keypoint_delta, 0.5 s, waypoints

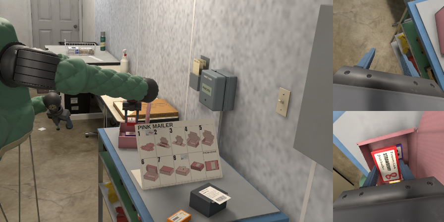R -163 777 2042, 0 100 0, 100 0 8, 53. L -520 752 1858, 10 82 57, 98 2 -20, 70. Base. Camera 893, 2 33 95, 100 -6 0

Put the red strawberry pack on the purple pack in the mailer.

R500560501511499500491499499 L500500500500500500500500500 B500500500
